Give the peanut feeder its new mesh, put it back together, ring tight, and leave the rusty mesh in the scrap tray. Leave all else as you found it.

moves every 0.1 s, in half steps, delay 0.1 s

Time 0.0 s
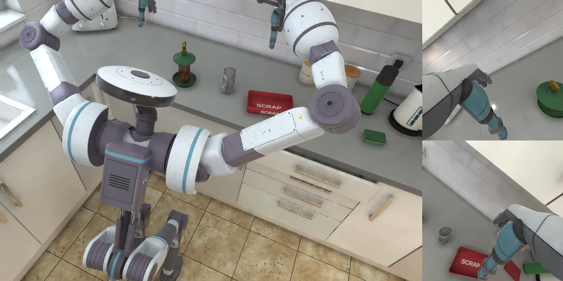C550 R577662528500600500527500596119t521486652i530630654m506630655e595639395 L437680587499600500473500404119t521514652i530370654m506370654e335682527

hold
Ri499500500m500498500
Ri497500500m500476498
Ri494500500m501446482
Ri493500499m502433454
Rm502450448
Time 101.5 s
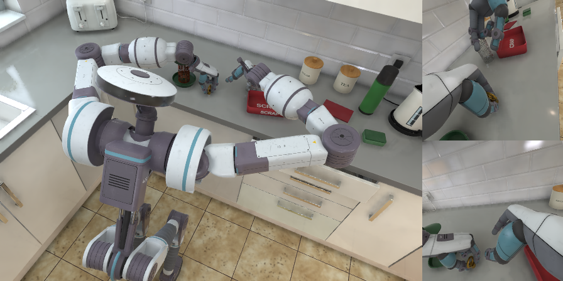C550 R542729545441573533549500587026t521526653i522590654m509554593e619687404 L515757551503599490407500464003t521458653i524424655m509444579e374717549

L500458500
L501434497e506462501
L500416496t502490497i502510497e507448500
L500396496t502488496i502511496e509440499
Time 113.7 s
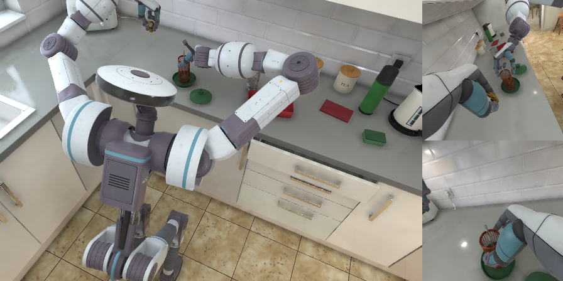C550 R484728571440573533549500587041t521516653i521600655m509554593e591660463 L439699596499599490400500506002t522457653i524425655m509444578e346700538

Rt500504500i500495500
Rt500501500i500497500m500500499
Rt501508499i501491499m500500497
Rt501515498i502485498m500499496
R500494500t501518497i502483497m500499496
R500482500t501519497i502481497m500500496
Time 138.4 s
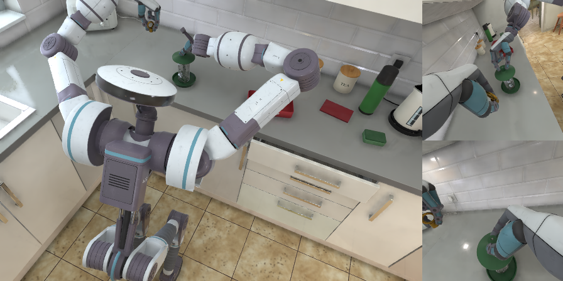C550 R482714572441573533549500587009t521539653i523580655m509556578e590654460 L439699596499599490400500506002t522457653i524425655m509444578e346700538

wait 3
Rt502511497i502489497
Rt501500500i500499500
Rt500499500i500501500
hold
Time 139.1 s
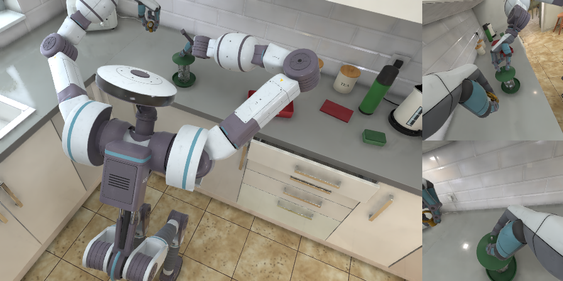C550 R482716572441573533549500587011t522537653i523581655m509556578e590655460 L439699596499599490400500506002t522457653i524425655m509444578e346700538

Rt500499500i500501500
hold
Rt500496500i499504500
hold
Rt500496500m500500502
Ri500501500m500499507
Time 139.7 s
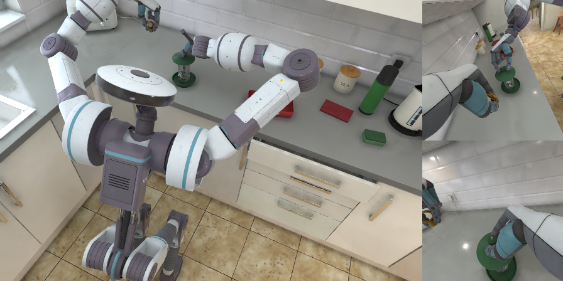C550 R482716572441573533549500587016t521534653i523585655m509556578e590655460 L439699596499599490400500506002t522457653i524425655m509444578e346700538

R502498499t500497500i500501500m500498509
R507492496t500494500i499505500m500498509
R520486490t500490500i499508500m500498505
R533484481t500489500i499510500m500499504
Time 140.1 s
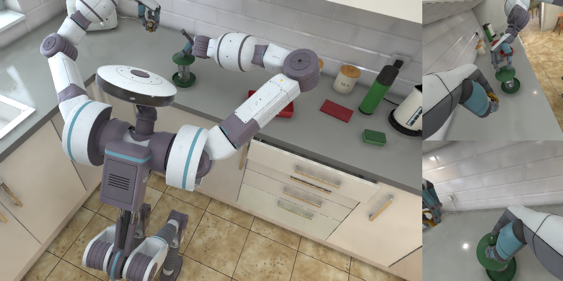C550 R483715571441573533549500587020t521530653i522587655m509554587e590655460 L439699596499599489400500506002t522457653i524425655m509444578e346700538

R551492472t500488500i499511500m500500503e538516449 L505500497
R567508464t500489500i500510500m499501503 L512500492
R572536463 L527500487
R563560469 L544500479
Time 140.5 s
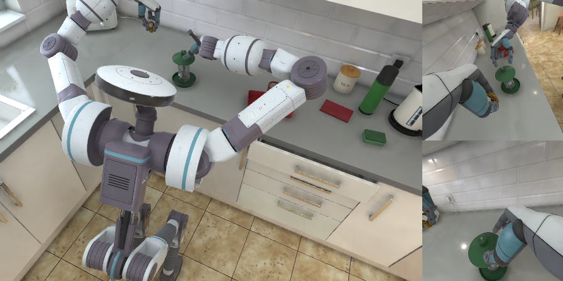C550 R492714566441573533549500587040t521517653i521600655m509553591e597657450 L440699595499599490400500506002t522457653i524425655m509444578e346701538

R539584479 L557502470
R513600494e523562516 L565504465
R485596507 L572504463
R469586518 L574506464e529496512
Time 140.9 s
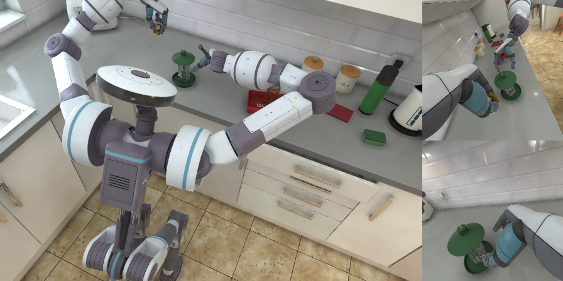C550 R501729562441573533549500587046t521513653i521603655m508554592e604668446 L451699590499599490400499506002t522457653i524425655m509444578e350701540

R463562519 L573504462499500498500e528492510
R470540517 L572502461
R480518510 L572502461
L572506461
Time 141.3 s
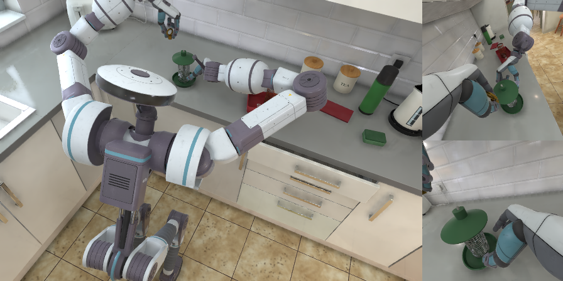C550 R495742566441574533549500587046t521513653i521603655m508554592e602674457 L466700583499599489400500506002t522457653i524425655m509444578e356700543

L565508465e531500511
R500500500 L552514474e524500508
L532520484e509504503
L518522491
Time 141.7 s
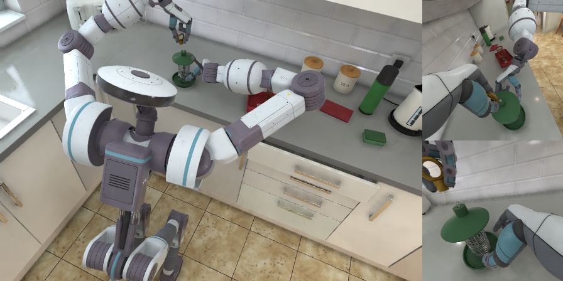C550 R494744566441573533549500587046t521513653i521603655m508554592e601675458 L479702576499599489400499506002t522457653i524425655m509444578e363700545

L505524497
L502516499
L500510500
hold
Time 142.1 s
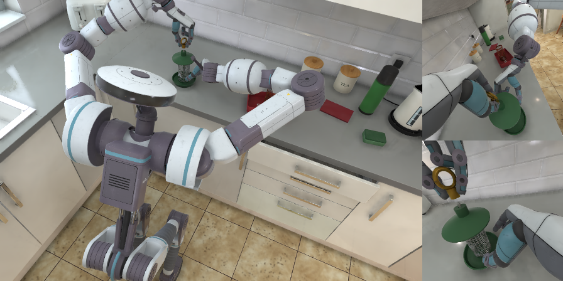C550 R493744566441573533549500587046t521513653i521603655m508554592e601675458 L481706575499599490400500506002t522457653i524425655m509444578e363702545

hold
hold
R495502503 L499502498499500498500
R487506506 L499506498
R475516514501500502500 L497510499499500498500
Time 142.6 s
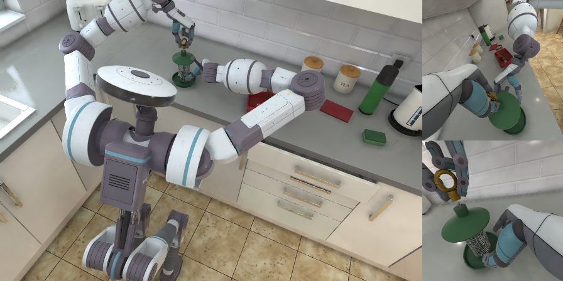C550 R493744566441573533549500587046t521513653i521603655m508554592e601675459 L481707575500599489400500506002t522457653i524425655m509444578e363702545

R469526518 L497510499
R467534519 L498510501499500498500
R471534514 L500508500
R479532509 L500506500
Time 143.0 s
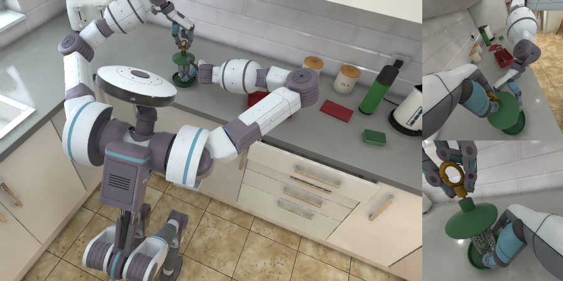C550 R488748569440573534549500587046t521513653i521603655m508554592e598677466 L481709575501599489400501506002t522457653i524425655m509444578e362704545

R487524506 L499506498
R495520503 L499506498
R497518502 L500506500
R498516501
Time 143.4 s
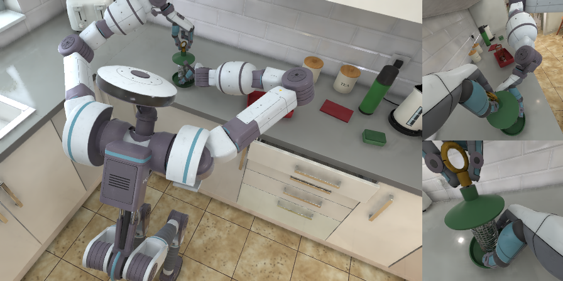C550 R485754571440573534549500587046t521513653i521603655m508554592e596681470 L481710575501599489400502506002t522457653i524425655m509444578e361705545

R498510501
hold
hold
L502502499500516500500
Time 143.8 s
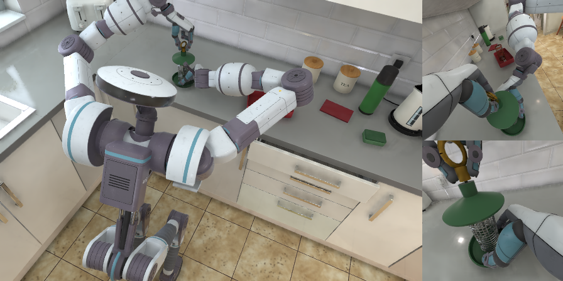C550 R484755571440573534549500587046t522513653i522603655m508554592e596682471 L481710575501599489400502506002t522457653i524425655m509444578e361705545

Rt498500500i499501499 L503502501500532500500
L504502500500542500500
L504502500500542500500e544500512
Rt497500500 L504502500500542500500
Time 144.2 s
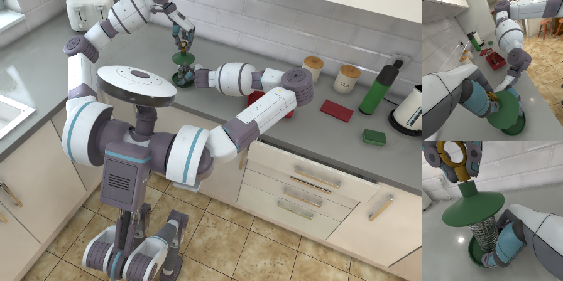C550 R484755571440573534549500587046t523512653i522603654m508554592e596682471 L481710574499599489404502527002t523457653i524425655m509444578e366706547

L503502501500542500500
L504502500501542502500
Rt497500500 L503502498501542502500
Rt496500500i499501501 L503502498501542502500e548492507
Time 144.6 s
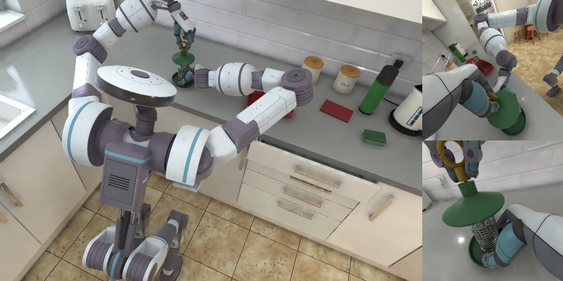C550 R484755571440573534549500587046t522512653i522603654m508554592e596682471 L482710574496599490415502553002t523457653i524426655m509444578e375707549

L502502499500540500500t501487496i502513495
Rt496501500 L502502499498526501500t500496499i500505499
Lt500501500i500499500
hold
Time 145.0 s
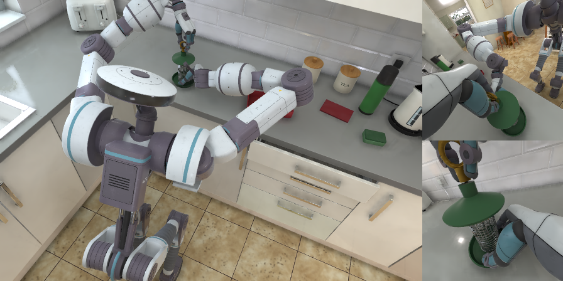C550 R484755571440573534549500587046t522512653i521603655m508554592e596682471 L482710574494599491429502571004t522459653i524425655m509444578e384706550

L499502503501500502500t501500500i500499500
L501502502t501500500i500499500
R501508502t496500500 Lt501503500i500497500
Lt500507500i499494500m500502503
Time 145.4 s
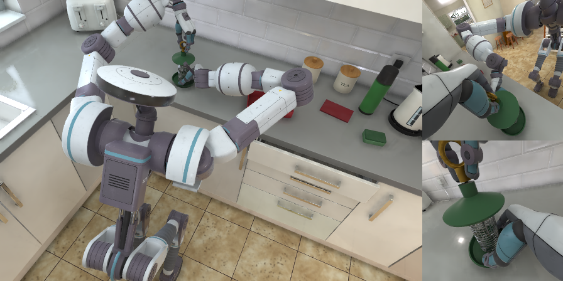C550 R484755571440573534549500587046t522513653i521603655m508554592e596682471 L482711574493599491430502571006t523460653i524423655m509444578e384706551

Ri499502499 Lt499508500i499495500m500500505
Lt499505500m500502509
Rt495500499 L498498501501500497500t499501500m500501510
R501514502 L487490499501498483500
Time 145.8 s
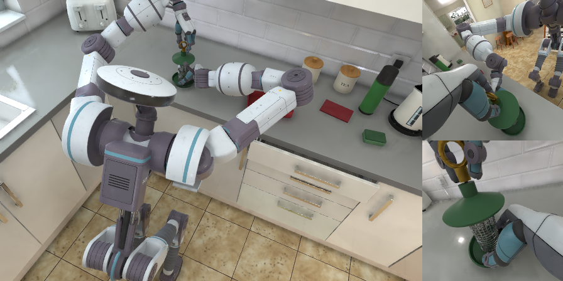C550 R484755571440573534549500587046t522512654i521604654m508554592e596682471 L482711574493599491430502571015t522467653i523418655m509446585e384706551

R502520499 L475480495500498471500m500500505
R502526499 L464476499494498468500
R502530499 L464480504484500475500m500499502
R503536501t493500500 L468492513479500478500e468532495
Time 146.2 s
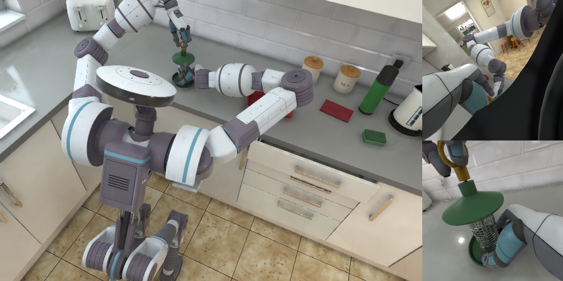C550 R484755570440572534549499587046t524513653i522605654m508554592e596682471 L478706572511599490430515570014t522466653i523418655m509446592e376710549

R504540502t492500500i498500501 L473502520478500481500e472530494
R501540502496500498500t490500500 L482504516484500486500
Ri495500500
R499540503t487500499
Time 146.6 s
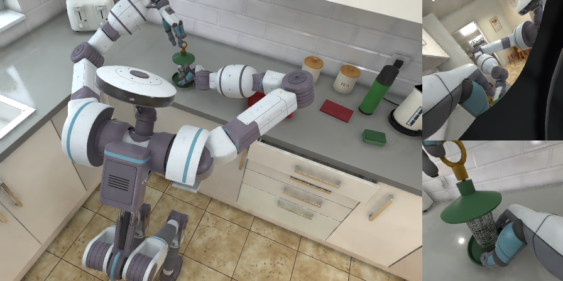C550 R485756570440572535548498588046t526513653i524604655m508554592e597684470 L473705574523595478433531568015t522466653i523418655m509445593e370716548

hold
Ri494500499
Rt486500499
Ri493500500 L501504509
Ri493499500 L502506511
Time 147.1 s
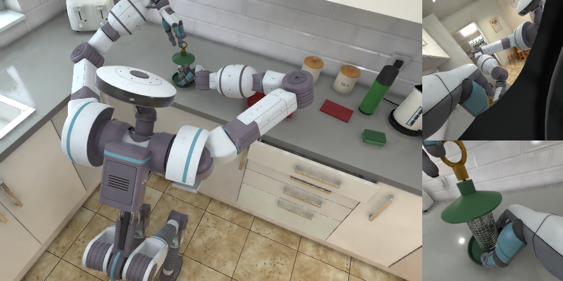C550 R485756570439572535548498588046t526513653i523604655m508554592e597684470 L473705574522595478433531568015t522466653i523418655m509445593e371716548

Rt486499500 L503508512
Ri493499499 L505508511
Rt486499500
R501542502 L503506508
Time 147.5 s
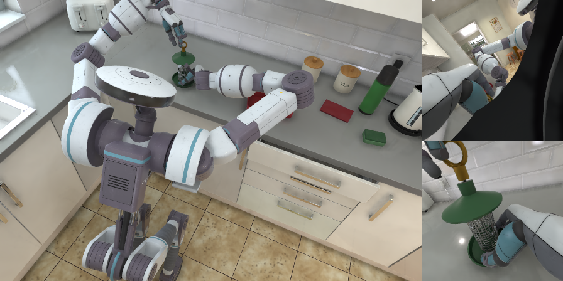C550 R485755570439571535548498588046t525513653i522604655m508554592e597684470 L474706574522595478433531568015t522466653i523418655m509445593e371716548

Ri493499499
Rt485499499
L496504512500492500500
L484504523498476501500
Rt485498498i493499499 L479504530498464501500
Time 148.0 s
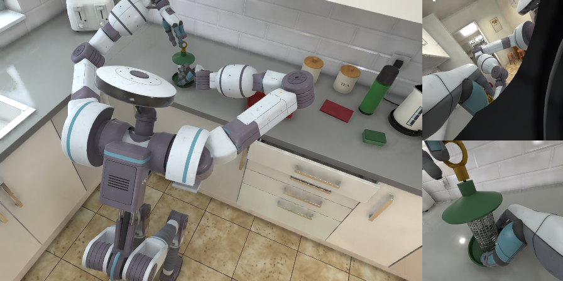C550 R485755570439571534547498588046t525513654i522604655m508554592e597684470 L473706575522595479432531567015t522466653i523417655m509445593e370716548

L490504535500460500500
L511504531499460498500i500502500e455496486
L527504523499460498500
Rt486498499 L534506509500460500500
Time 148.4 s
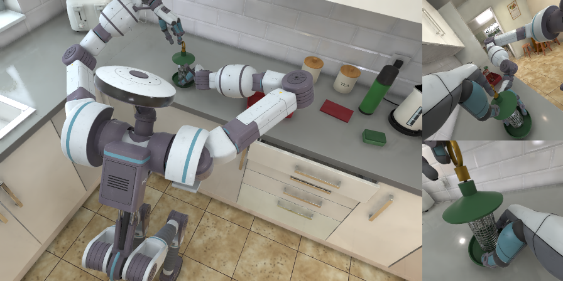C550 R484755571439571535547498588046t524513653i521604655m508554592e597684470 L471706580527595485417531547014t522466653i523418655m509445593e361717545

L536506493500460500500
L533506477500460500500i499497500
L524506463500460500500
Ri494499499 L509506456500460500500i499496500
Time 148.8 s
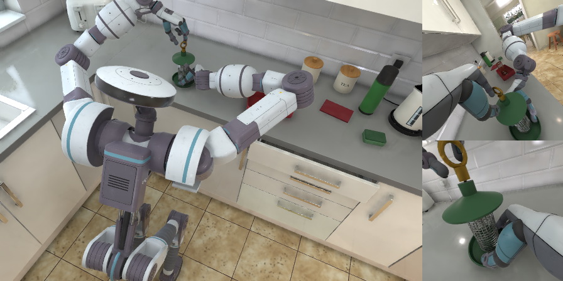C550 R485755571439571535548498588046t524512653i521604654m508554592e597684470 L477706579530595492407530522013t522466653i523420655m509445593e354716543

L494504454499460498500e424482463
L480504458499460498500
Rt486498500 L469504470499460498500
L465506487499462498500i500502500
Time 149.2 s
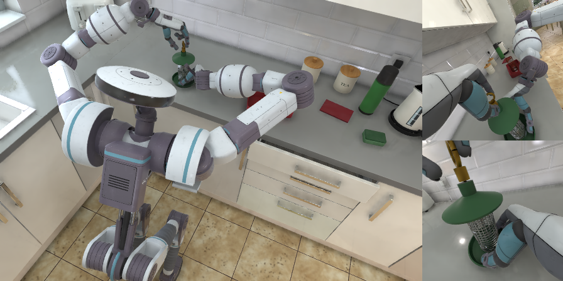C550 R485755571439571535548498588046t525512653i521604654m508554592e597684470 L477706570531595501405531495016t522466653i522415655m509445593e341712536

L464506504500462500500i500503500
Ri495499500 L473506517500460500500i500504500
L485506529498460501500i501504499
L503506534498460501500i500503499e498474497
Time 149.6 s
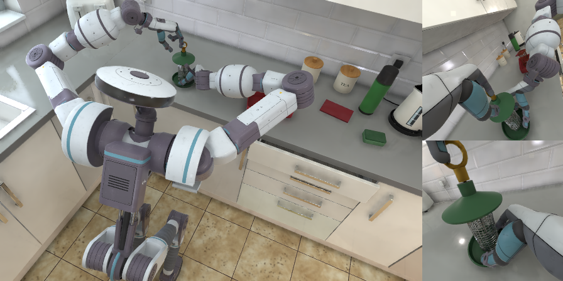C550 R485755570439571535548498588046t525512654i521603654m508554592e597684470 L470706569530595510410531470015t522466653i523416655m509445593e330709529

Rt486497498 L520508535499460503500
L535508525501460502500
Ri496499500 L545508514501460502500i499498501
L548508497501460502500
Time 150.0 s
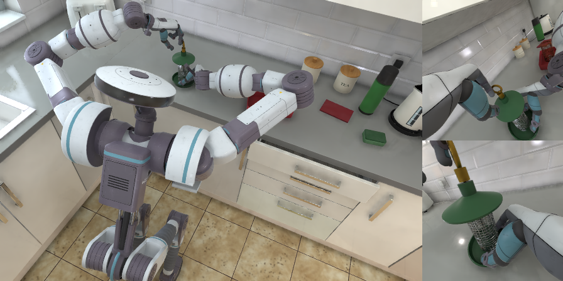C550 R485755570440572535548497587046t525512653i521603654m508554592e597684470 L472706574526595517422531446013t522466653i523421654m509445593e332705530

L547508481499460503500i499497501
Ri496500500 L539506468499460503500
L524504460501462502500e554462520
Ri496501500 L510504460501462502500e544464517
